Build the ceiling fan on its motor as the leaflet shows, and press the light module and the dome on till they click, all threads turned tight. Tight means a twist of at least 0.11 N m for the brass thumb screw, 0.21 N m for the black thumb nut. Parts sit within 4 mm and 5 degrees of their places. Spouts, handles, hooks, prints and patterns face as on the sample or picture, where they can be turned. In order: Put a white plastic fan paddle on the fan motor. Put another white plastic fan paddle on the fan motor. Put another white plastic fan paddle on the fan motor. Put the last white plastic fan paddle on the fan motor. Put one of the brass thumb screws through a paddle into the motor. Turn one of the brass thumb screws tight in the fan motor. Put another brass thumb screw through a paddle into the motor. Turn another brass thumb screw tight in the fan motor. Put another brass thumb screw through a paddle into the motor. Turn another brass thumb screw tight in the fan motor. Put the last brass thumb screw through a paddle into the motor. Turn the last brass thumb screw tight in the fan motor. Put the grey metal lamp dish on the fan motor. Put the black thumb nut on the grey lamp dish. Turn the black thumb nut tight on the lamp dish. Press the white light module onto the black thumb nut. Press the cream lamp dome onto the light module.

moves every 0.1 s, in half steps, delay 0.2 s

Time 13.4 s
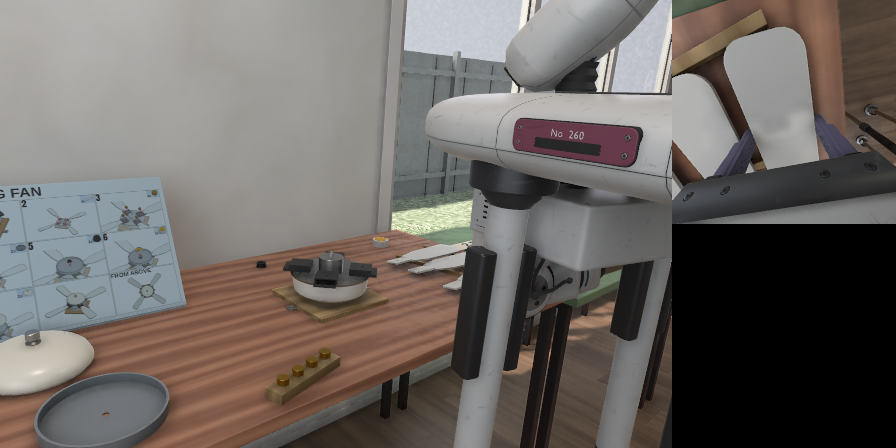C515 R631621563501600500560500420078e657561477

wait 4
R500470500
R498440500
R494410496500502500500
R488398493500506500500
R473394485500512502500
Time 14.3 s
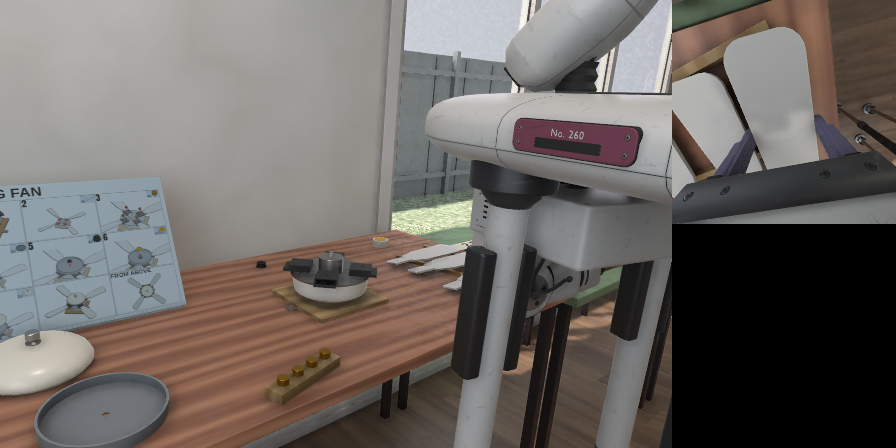C515 R631612563501600500560500420078e657558477

R457402478500518502500
R436420467502526500500
R420440460502534500500
R410464452502540502500
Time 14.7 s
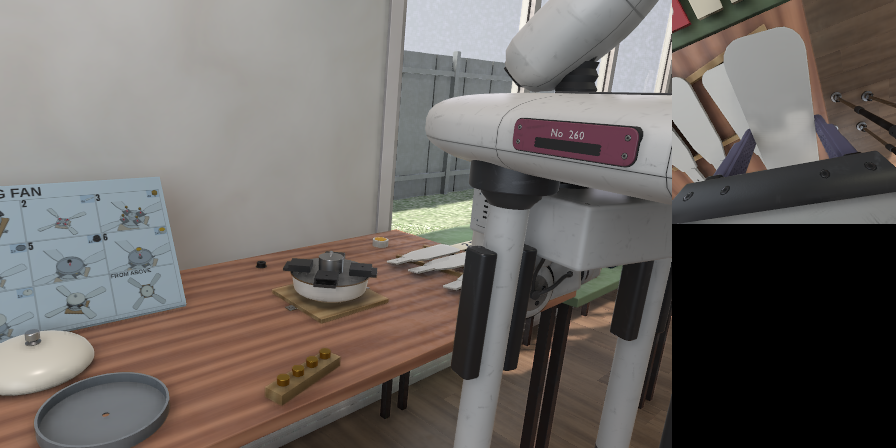C515 R624591559500600501551501414078e655547476

R404484448502542502500
R402496446502542502500
R400500446500542502500e492492510
R402500448500544502500e491500522
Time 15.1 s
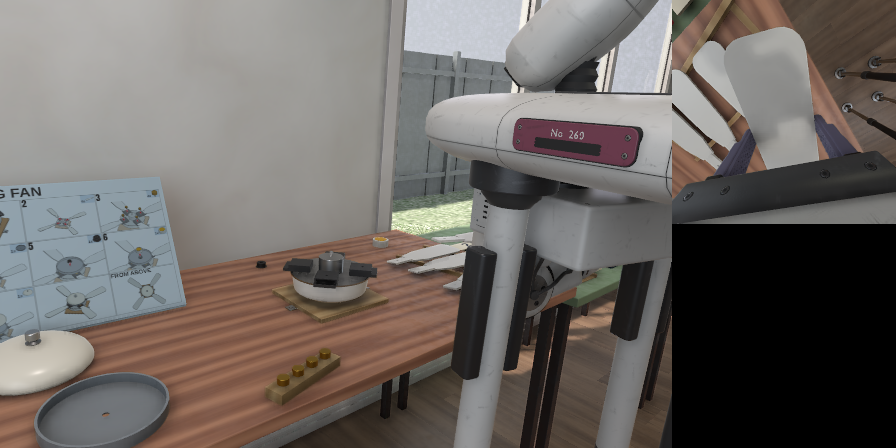C515 R604584549501600503524503403078e653538473

R402502448502544502500e489508533
R400500448504542500500e484498537
R400500446502542500500e478500547
R402498446502544500500e468488549
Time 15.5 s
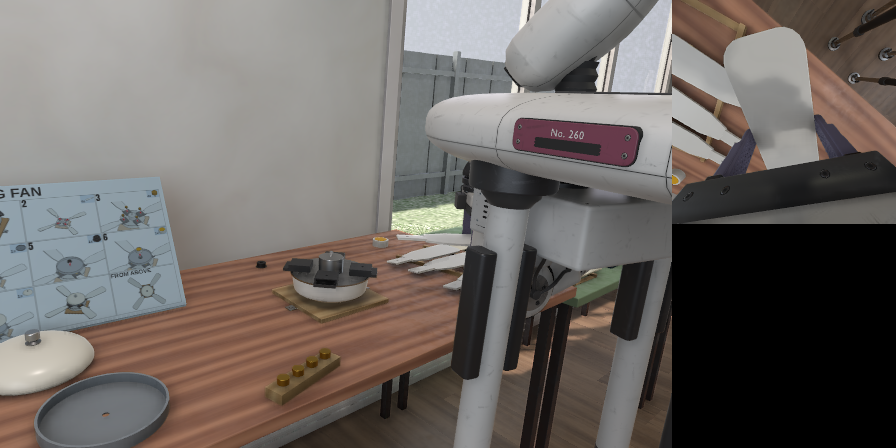C515 R583585538501600504493504400078e651537477

R402500448502544500500e461488558
R402500448502542500500e453494568
R402500446502542500500e445496573
R405498442502544500500e435494573
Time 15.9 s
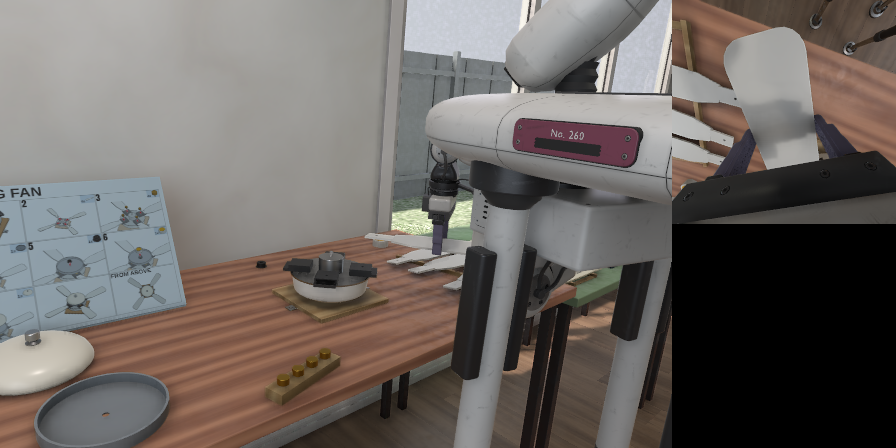C515 R562585527504600506462507408078e644534487

R407498438502544500500e427494573
R409498436502544500500e417504578
R413500432502544500500e407500570
R417500428502544500500e401494560
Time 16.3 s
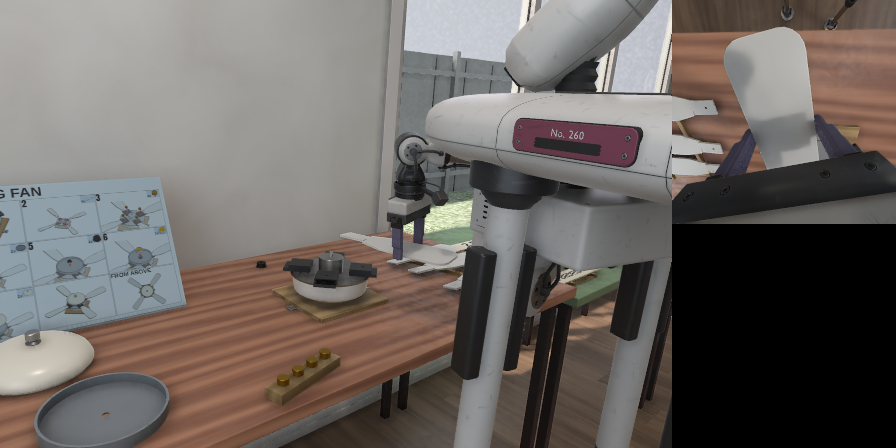C515 R541584514506600506435508424078e630533503

R419498424502542498500e392490555
R422498419502542498500e384502553
R424500417500542498500e382500541
R428502415500542500500e379506533
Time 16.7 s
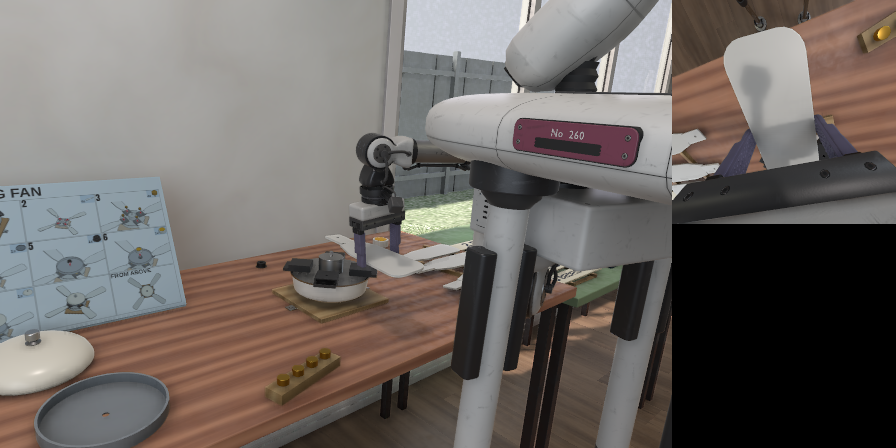C515 R523584498509599505415511448078e608532517

R430502413502542500500e373512528
R432510413500542498500e371516518
R434522413500540498500e378510505
R442542422500536498500e390522501
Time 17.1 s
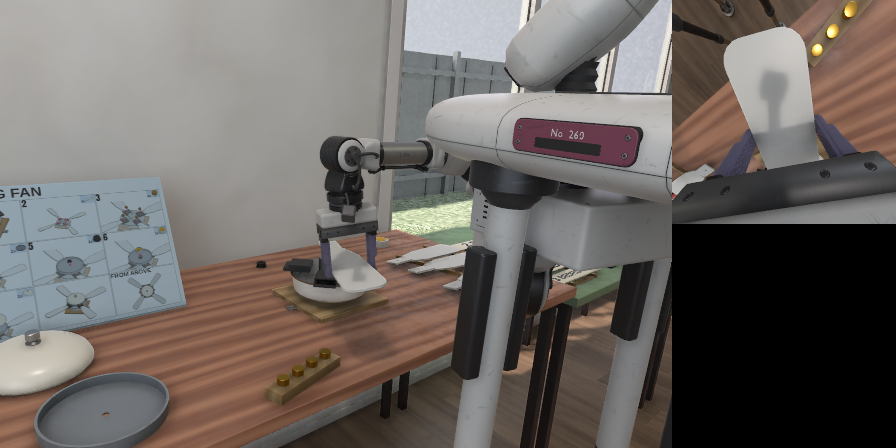C515 R508585480512599503403512477078e582533524

R453558438500530500500e408536502
R470562463500518500500e442534505
R487552485500508500500
R498530496
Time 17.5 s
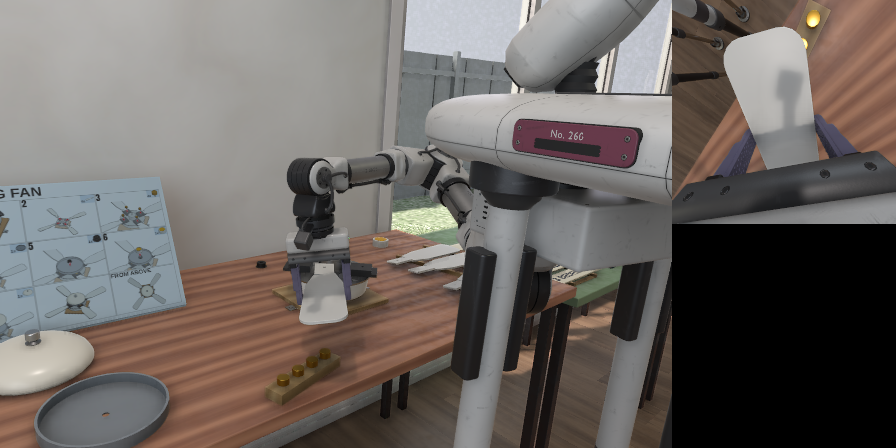C515 R496597464514599500401514501078e555539525

R500510500
hold
R500498500
R500500500
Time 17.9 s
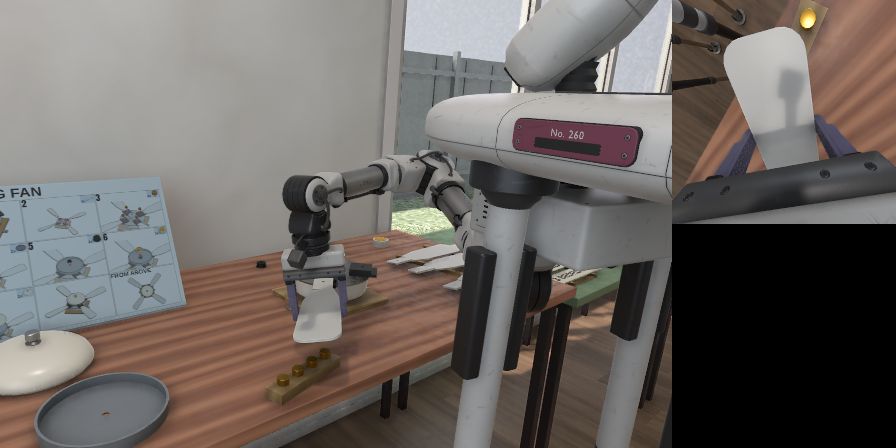C515 R496601464514599499401514503078e554541525

R500504502
R500508504
R500508504
R500510504
R500510504
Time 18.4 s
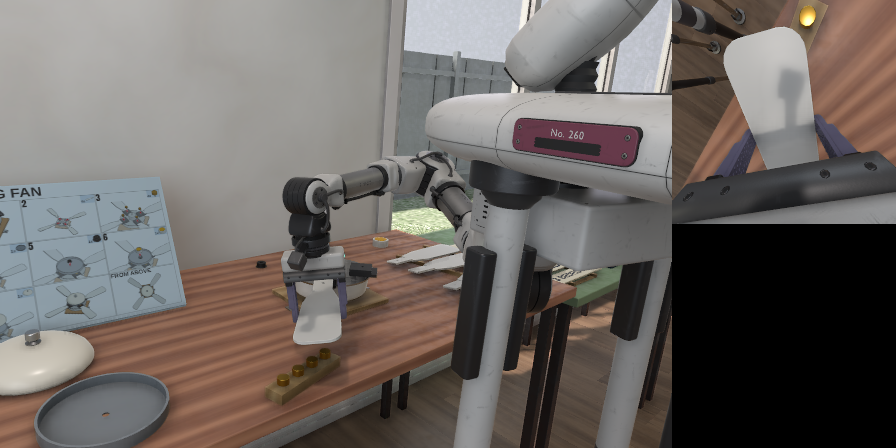C515 R496602464513599499401514503078e554541525

R500508508
R500504510502500502500
R500502510
R502500510500500500500
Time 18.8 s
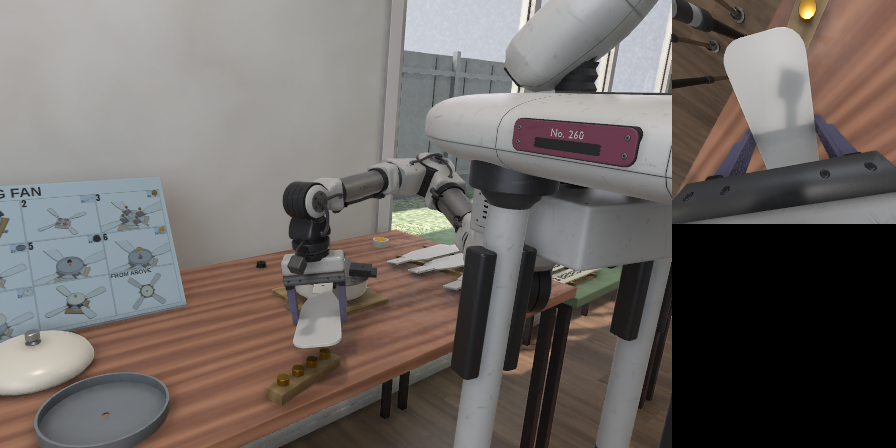C515 R496604466514599499401514503078e555542526

R506500508
R510500506
R504498504500502500500
R496498504500504500500
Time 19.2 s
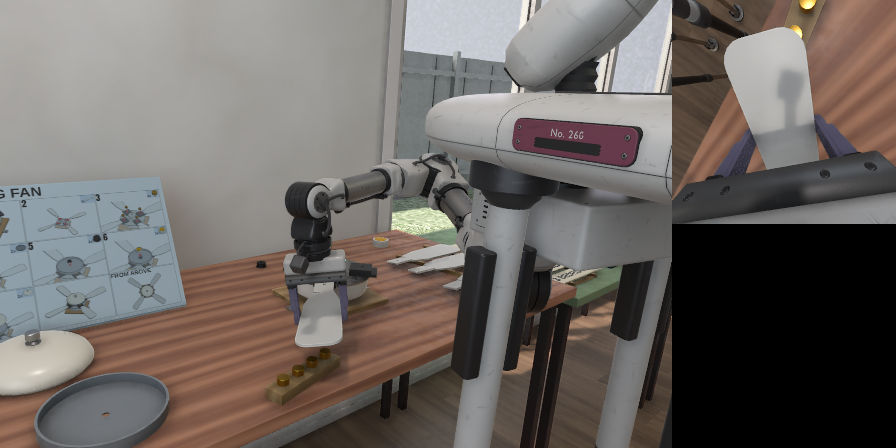C515 R497604467513599500401513503078e557542526

R492498506500508500500
R490498506500508500500
R490498506500508500500
R490498506502506500500
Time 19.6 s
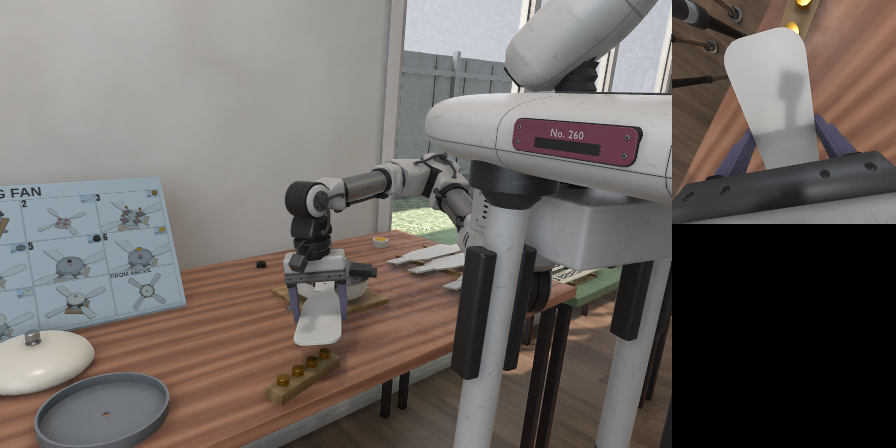C515 R496604468513599499401513505078e557542527

R492498506502506500500
R492498506500506500500
R490498506500506500500
R492498508
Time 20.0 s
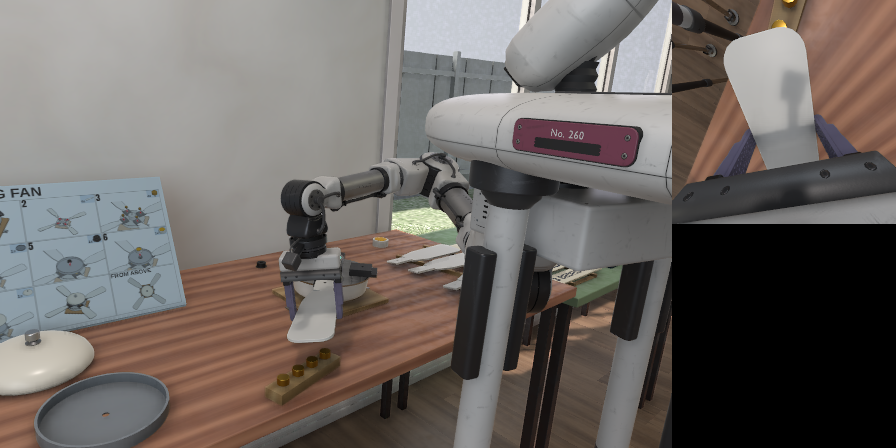C515 R494604470513599499401513510078e557542526

R496498510500502500500
R501500512
R500500510
R500500510
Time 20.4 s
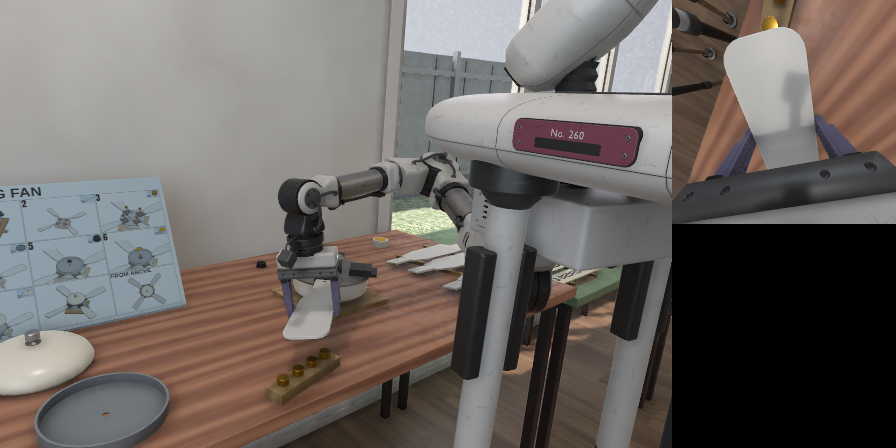C515 R493604472513599498402513513078e557542526

R501498512
R501498514
R501498512
R503500512
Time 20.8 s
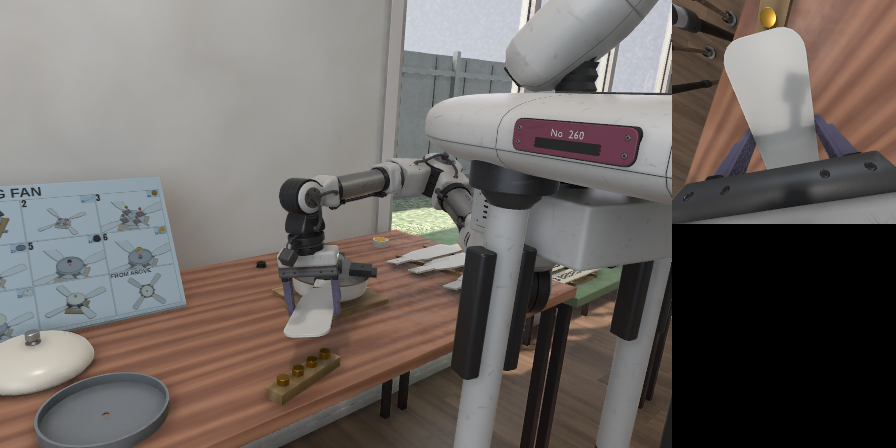C515 R493604474513599498402513513078e559542527

R503500512
R501498512e506508504
R501498512
R501500512
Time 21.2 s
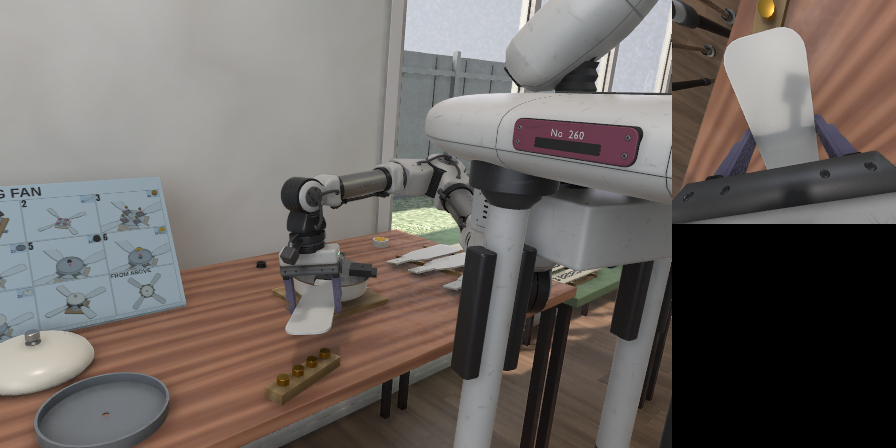C515 R494604477513599498402513512078e561543527

R501500512
R501500512
R501498512
hold
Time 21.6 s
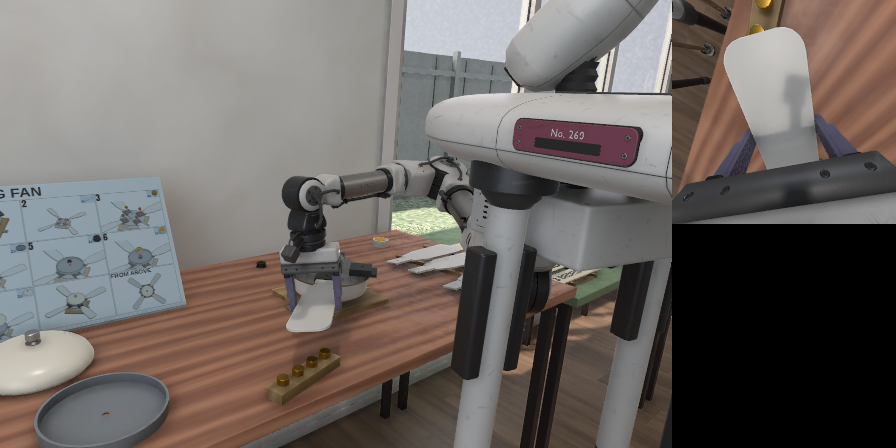C515 R494604479513599498402513513078e562544528

R500500510
hold
hold
R500500502
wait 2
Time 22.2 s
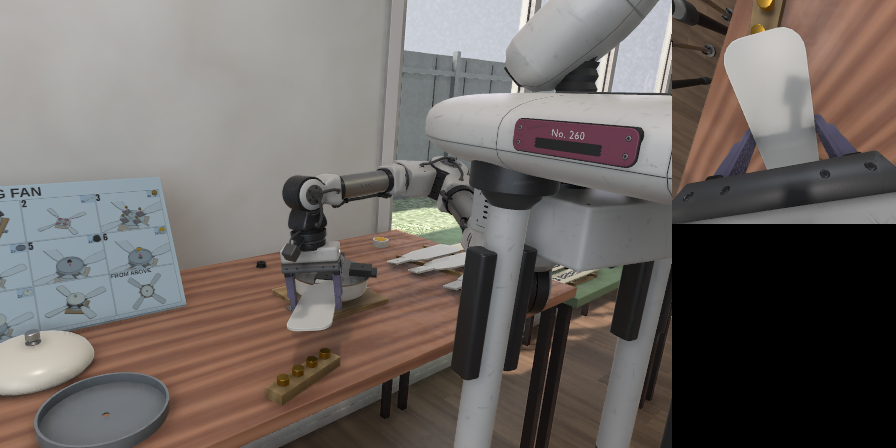C515 R494604479513599497402513512078e563544528

hold
hold
hold
R500500500500500500500
hold
hold
hold
R500500500500500500520
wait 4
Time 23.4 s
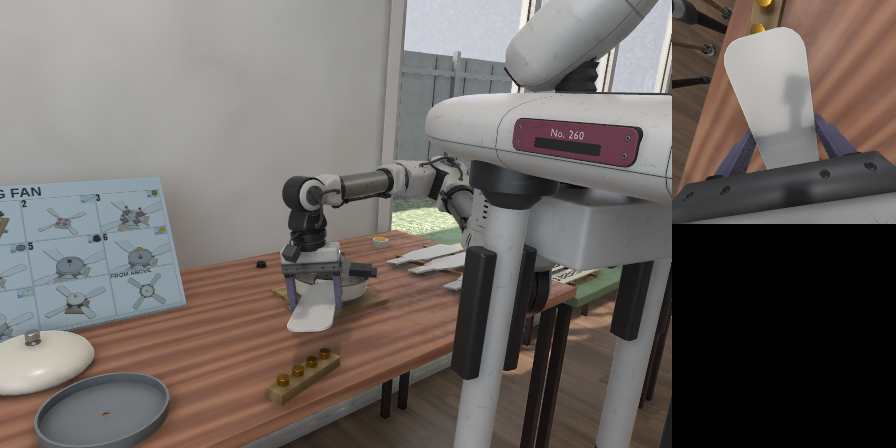C515 R494604479513599498402513512078e563544528

hold
R500494500500500500491
R502470504502498500500
R511448512502492500500
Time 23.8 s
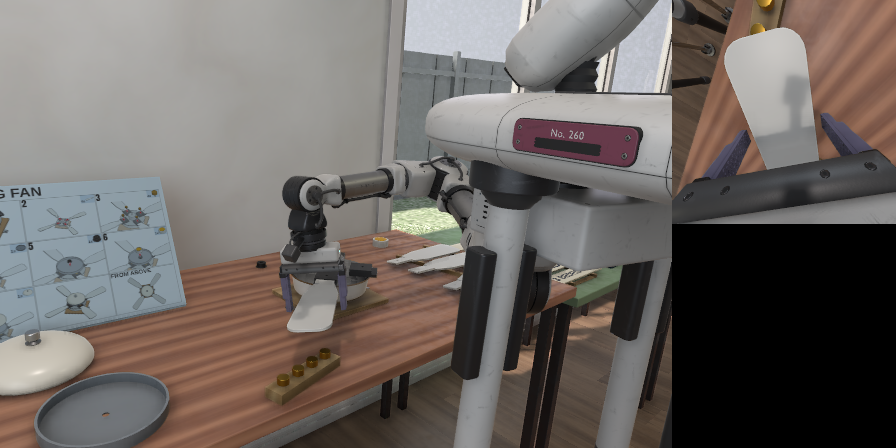C515 R494604479513599498402513512098e563544528

R540448534500476502500
R567464559498462502500
R581480572500454502500
R583492574500450502500e620514495
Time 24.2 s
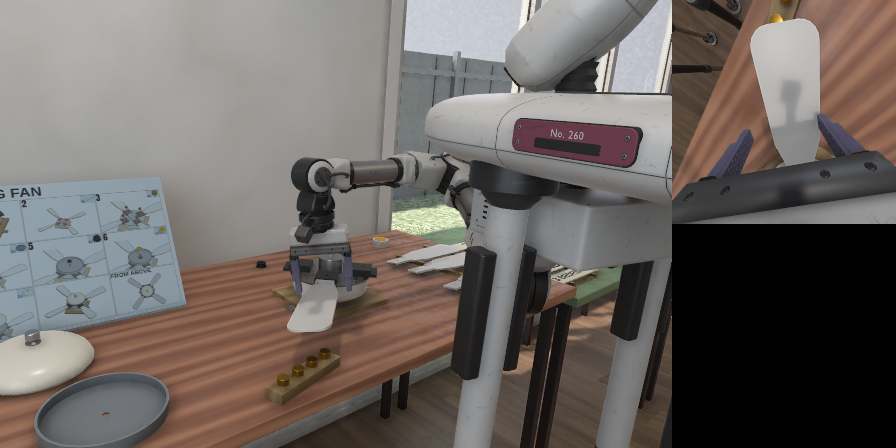C515 R499595484512599500401512500089e568541528

R585498574500448502500e623514484
R585498574500448502500e625508472
R585500574498448502500e624494456
R583500574498450502500e618494449
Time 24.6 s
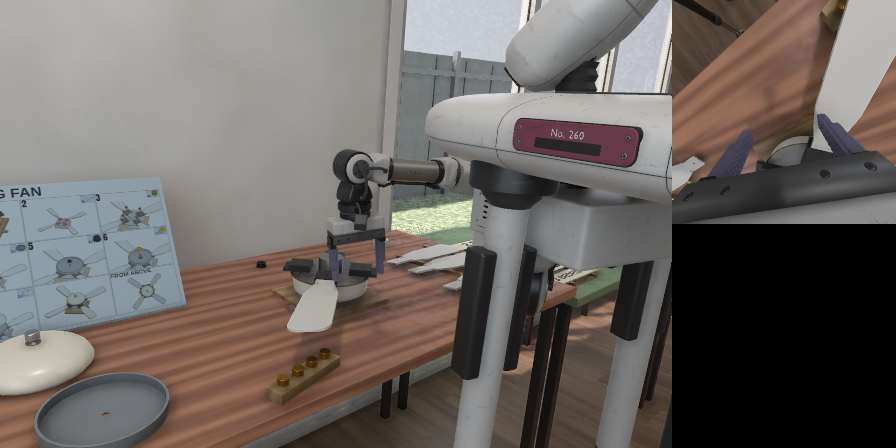C515 R518593500509600504407510465089e593545527

R583502574500450502500e610500443
R583502574500448502500e598514444
R585500572498448500500e588512442
R585500572498448500500e578514442
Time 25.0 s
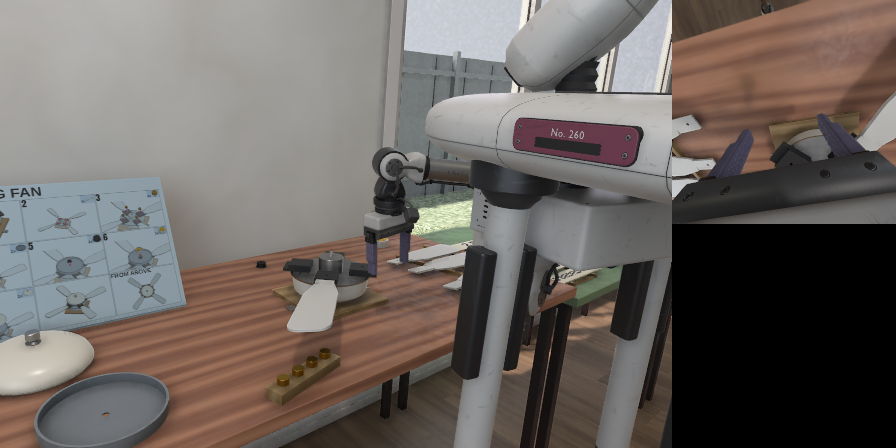C515 R535593516505600506426508433089e619545517

R583500574498448500500e566506443
R583500572498448502500e554516450
R583500572498448502500e548508450
R585502572498448500500e538504456
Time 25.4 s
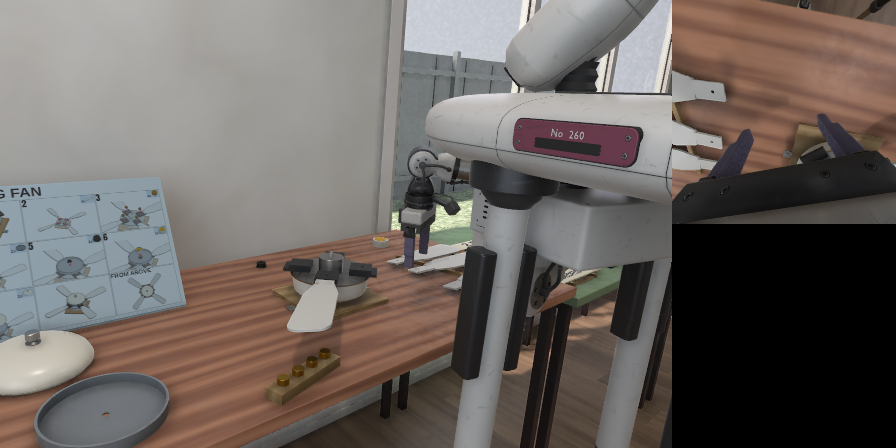C515 R554593531503600505456506410089e636548505

R585500572498448500500
R583500572498448500500e521508475
R583500572498448500500e515496477
R583500572500448498500e509502488
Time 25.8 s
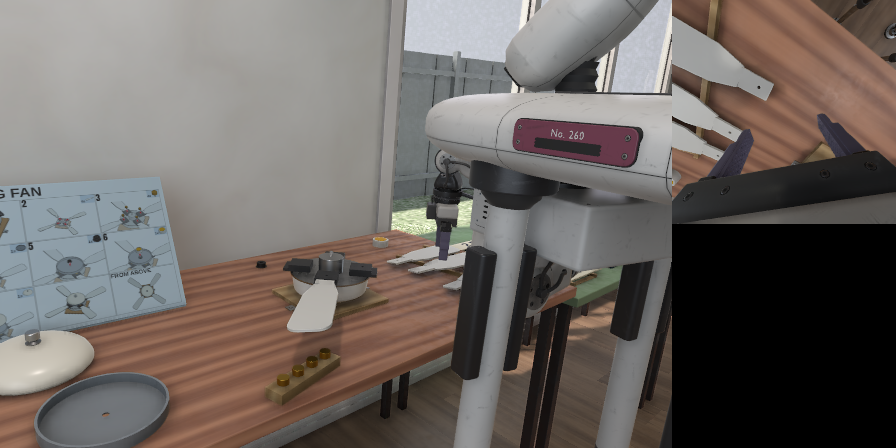C515 R572593547499600504492504400089e645551496

R585502572500448498500
R585504572498448500500e498502504
R583510572498448500500e494488504
R581518570500450498500e491502514
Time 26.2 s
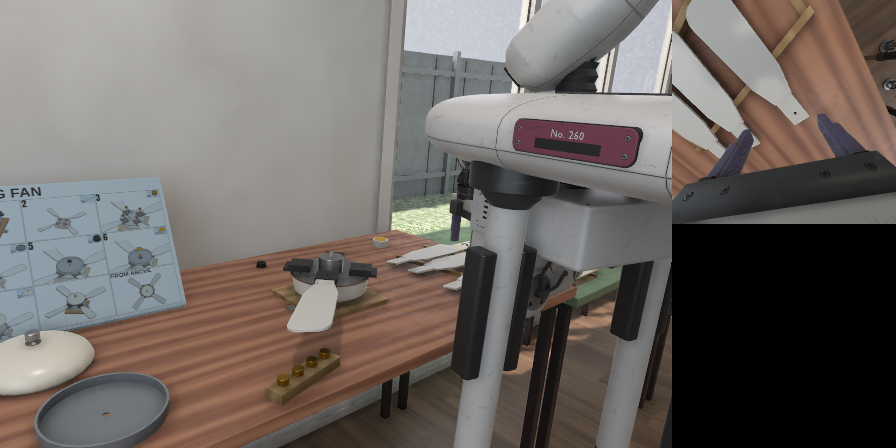C515 R590593562499600502530502405089e647552493

R573538565500454498500e491522520
R561554555498462498500e493532518
R538558534500476498500e497532514
R515550515502488498500
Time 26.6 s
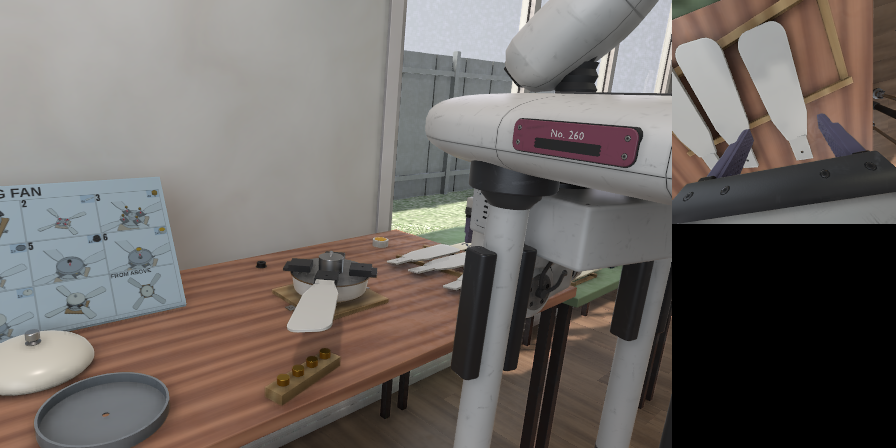C515 R607599576499600500560501420089e646554496

R502530504
hold
hold
hold
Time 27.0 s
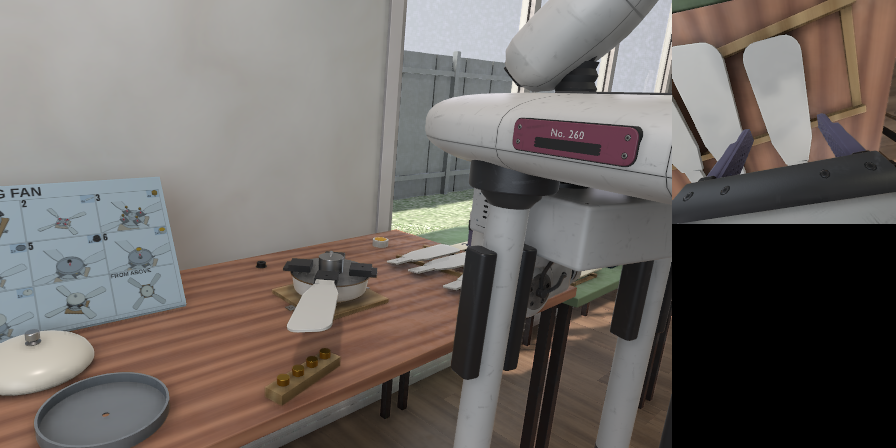C515 R611607580500600500567500426089e645559497

R500520498
R502540496500502500500
R502548496
R502542498
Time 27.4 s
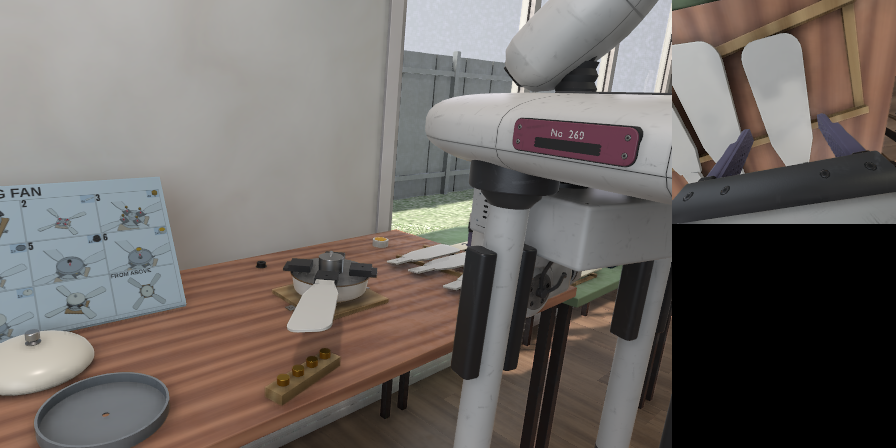C515 R611610579500600500567500425089e646560497

R500538500
R500532500
R500518500
R500506500
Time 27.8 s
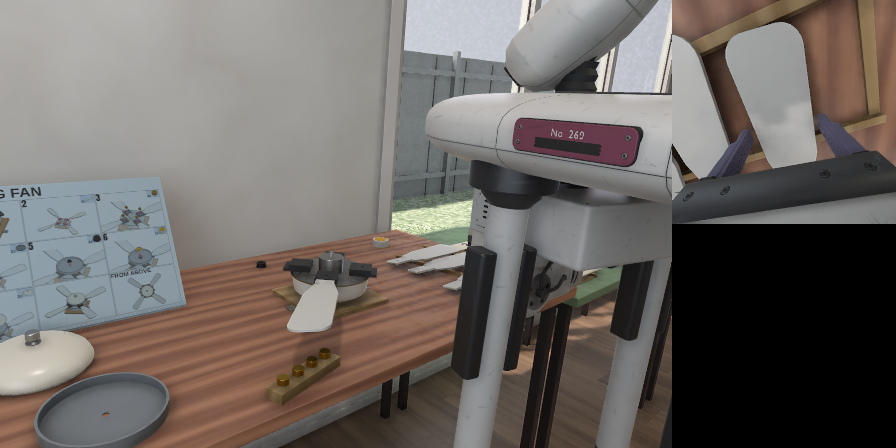C515 R611619579500600500566500425089e647564496

hold
R500500500500500500460
R500500500500500500460
R500500500500500500460
R500500500500500500460
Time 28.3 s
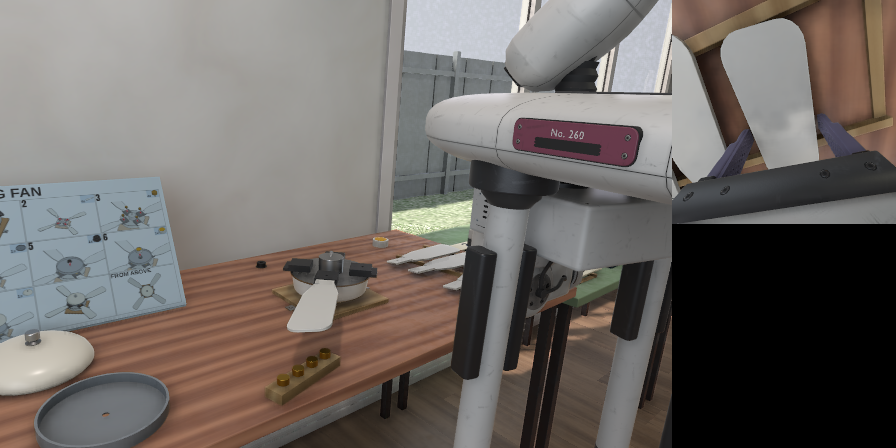C515 R611621579500600500566500425089e647565496

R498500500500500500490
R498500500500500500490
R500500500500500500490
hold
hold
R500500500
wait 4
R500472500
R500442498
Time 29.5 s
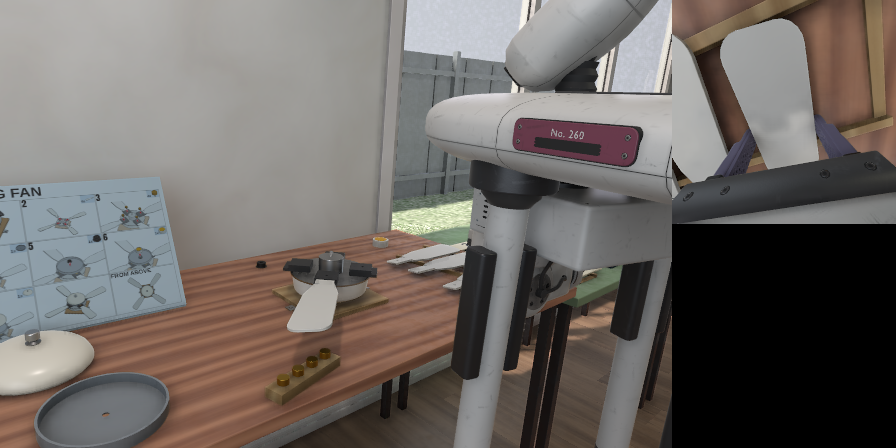C515 R611620579500600500566500425078e647565496

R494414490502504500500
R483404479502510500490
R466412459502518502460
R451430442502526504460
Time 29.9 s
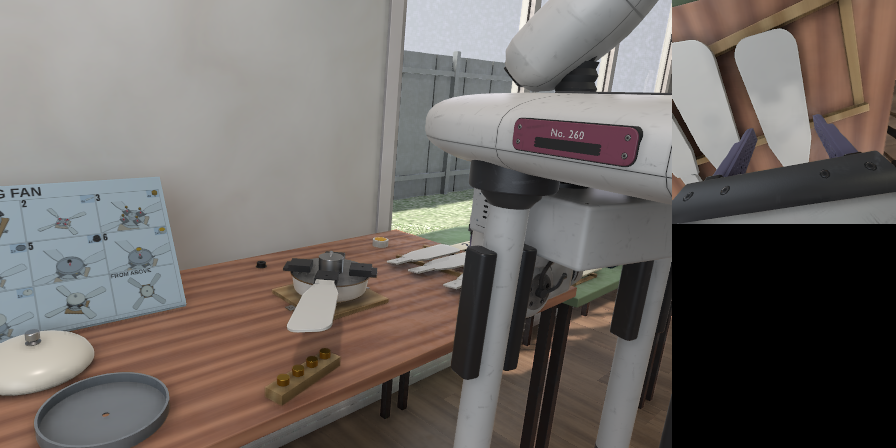C515 R610607578500600501564501423079e647560496

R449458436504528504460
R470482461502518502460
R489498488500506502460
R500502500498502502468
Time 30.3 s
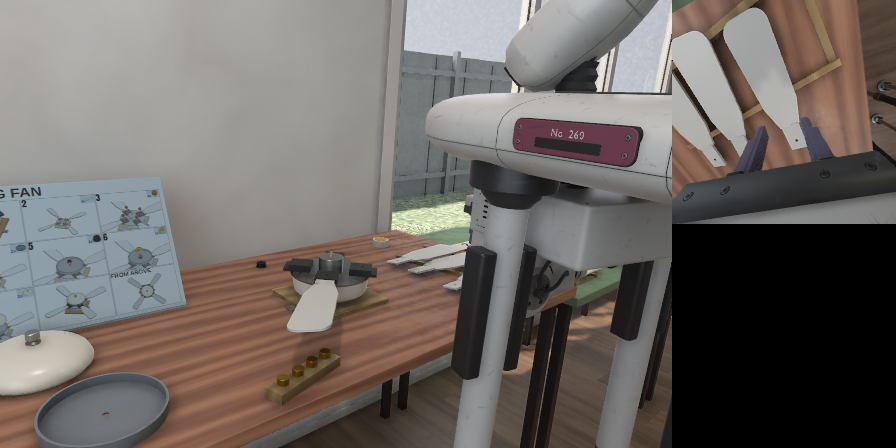C515 R601595566498600504550504414039e649552490

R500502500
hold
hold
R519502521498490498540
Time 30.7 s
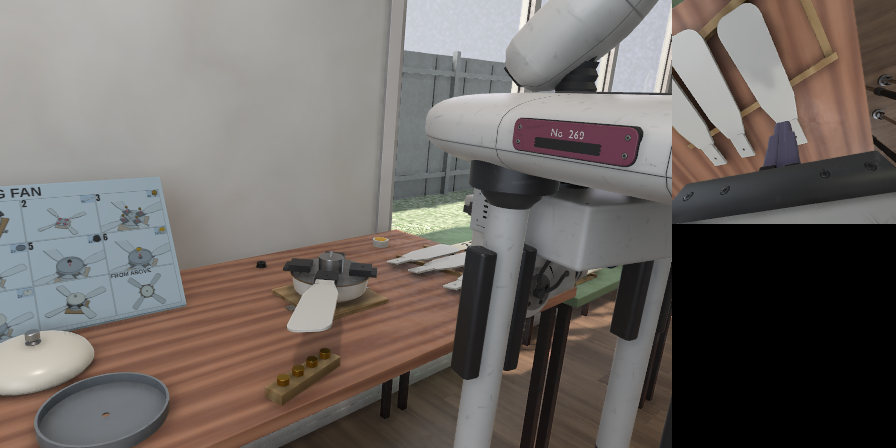C515 R600595566498600503549504413000e649552489

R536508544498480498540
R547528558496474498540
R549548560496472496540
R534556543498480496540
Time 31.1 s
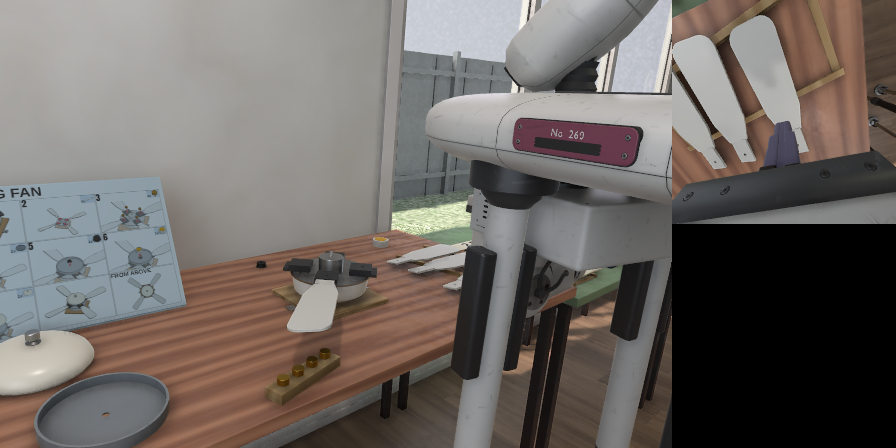C515 R605596572498600502557503418000e648552492

R517552519500492498540
R504532504500498500540
R502510500502500500540
R500500500502500500535
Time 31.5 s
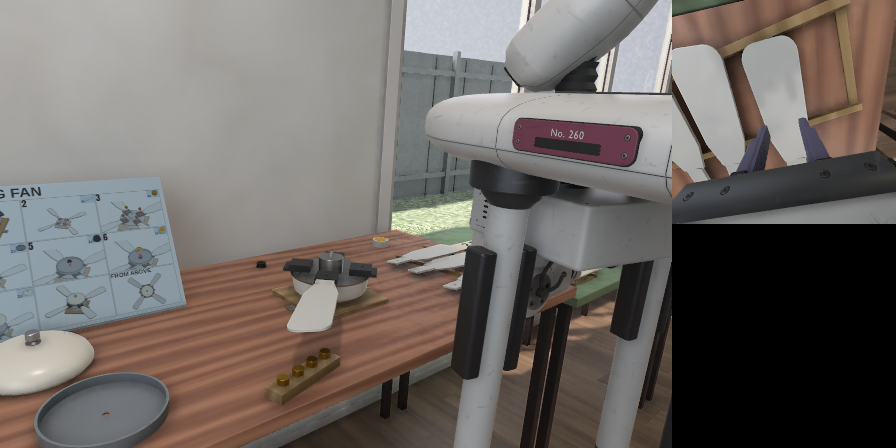C515 R611607579500600500566500425048e645558497

R500500500
hold
R498514500
R498534500500500498500
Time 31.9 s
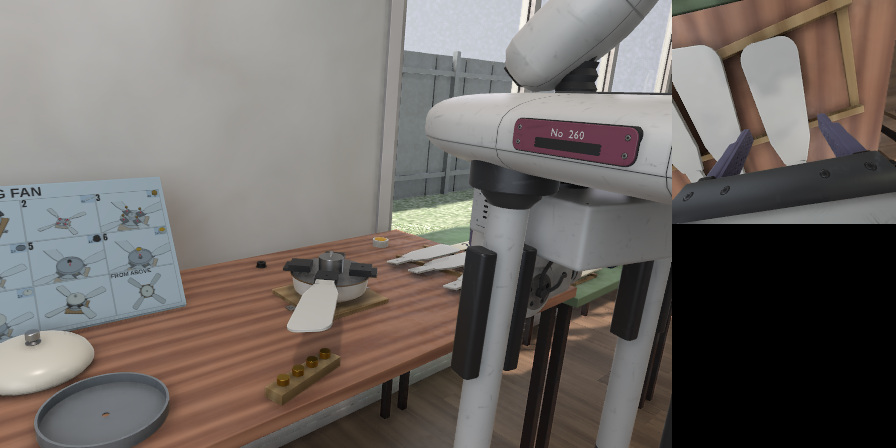C515 R612607579500600500566500425090e646559497

R500546500
R500546500
R500540500
R500536500
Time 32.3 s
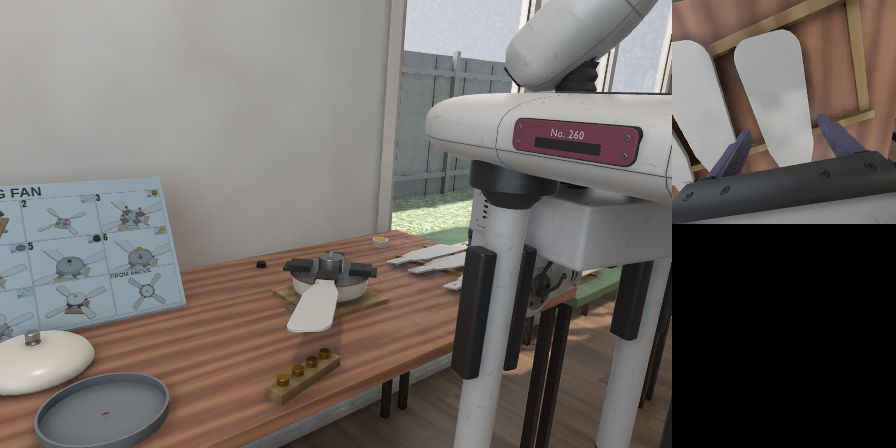C515 R611614579501600500566500425090e646561497

R500524500
R500510500
hold
R500500500500500500460
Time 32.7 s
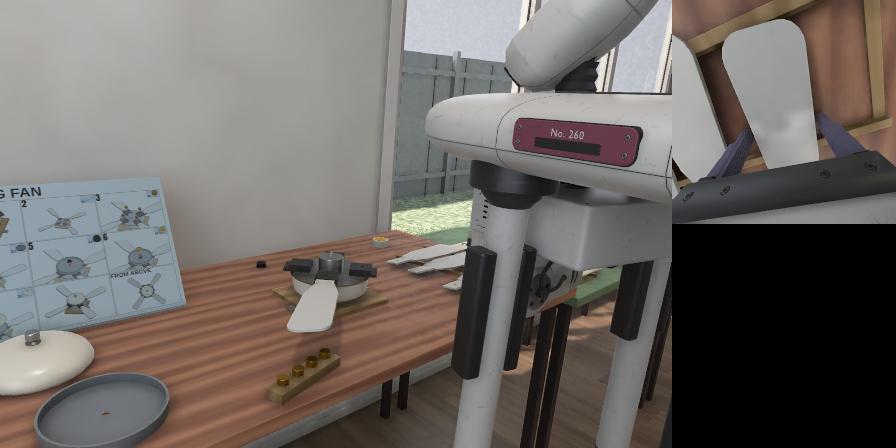C515 R611620579501600500566500425090e647565497

R500500500500500500460
R500500500500500500460
hold
R500500500500500500460
R500500500500500500490
R500500500500500500490
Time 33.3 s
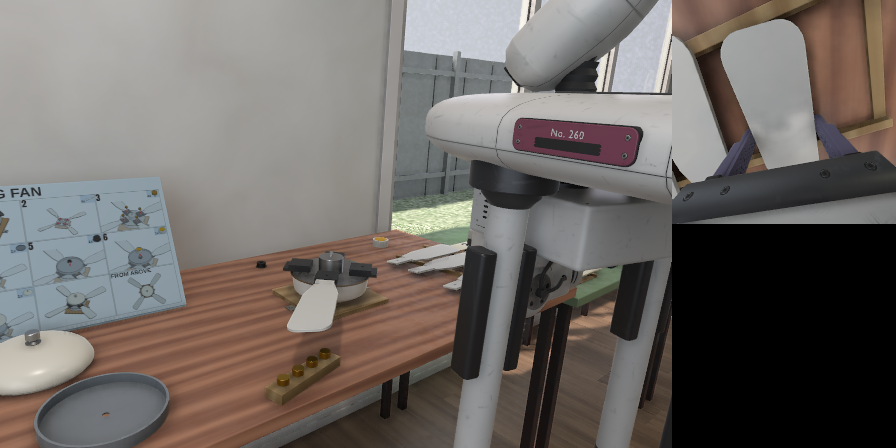C515 R611621579501600500566500425078e647565497

R500500500500500500490
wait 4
R500472500
R498442498
R492414490502504500500
R483402479502510502500
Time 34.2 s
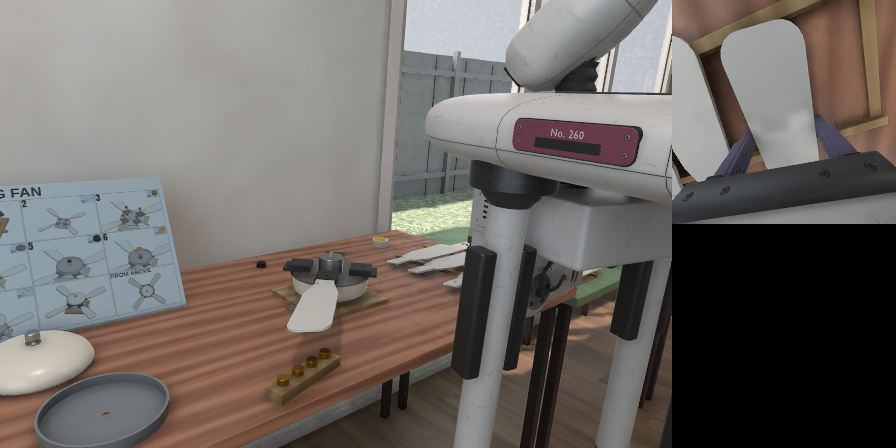C515 R611617579501600500566500425078e647564497

R468410459502518502500
R451428440502526504500
R441454427504532504500
R434474419504536504500
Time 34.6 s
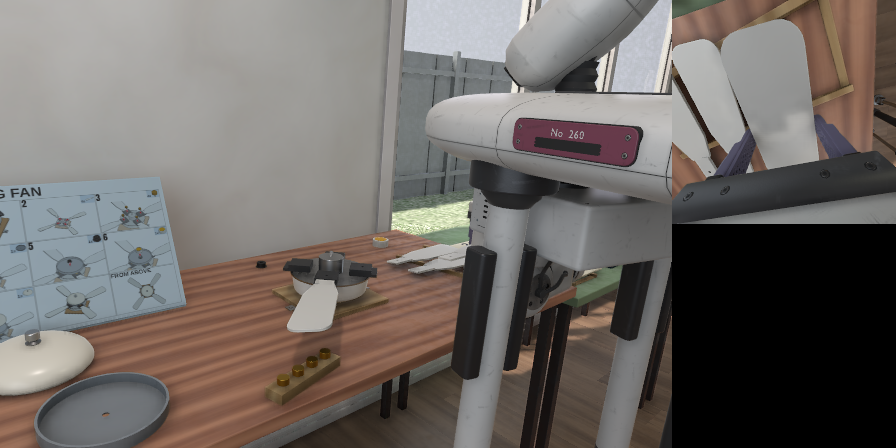C515 R606598573500600502558502419078e647555494

R432490417504538504500
R430498417506540504500
R430502415506540504500
R432506415506538504500
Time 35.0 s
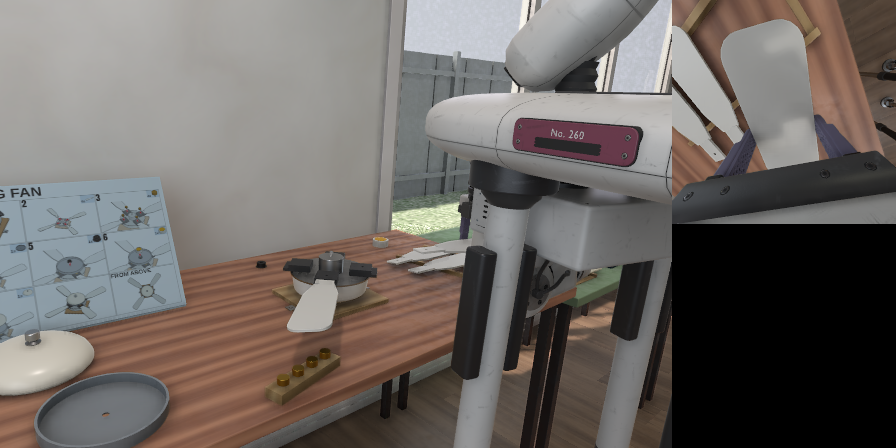C515 R592593556499600507535507407078e651549486

R432514419506536504500
R439522425506534504500
R455530444504526502500
R473534467502516502500
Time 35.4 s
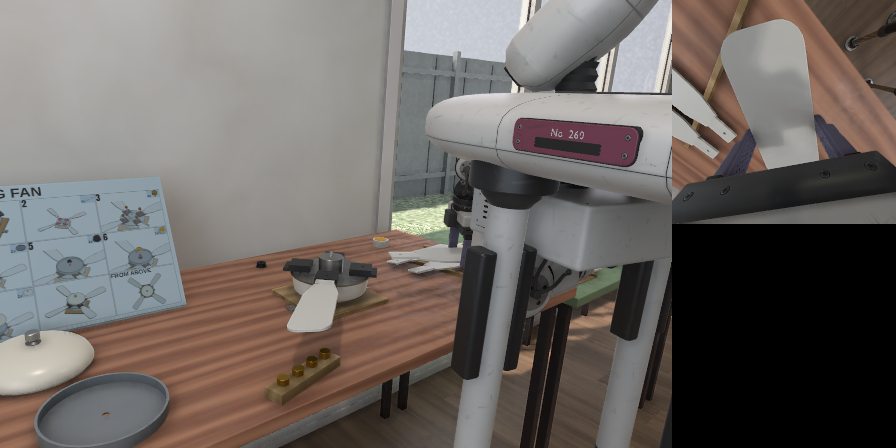C515 R578595539499599512508512401078e652545481

R487524487
hold
R500500498
hold
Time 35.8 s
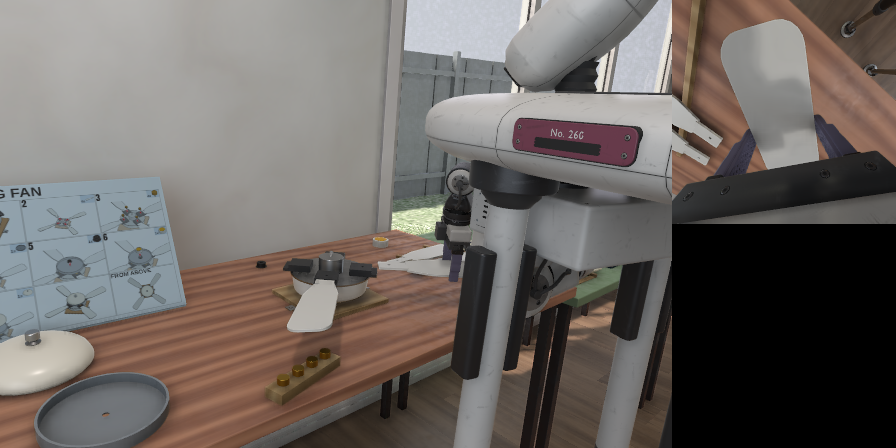C515 R573601532500599514498514401078e652543481

R498500500
R498504500
R496508498
R496510498
R496510498
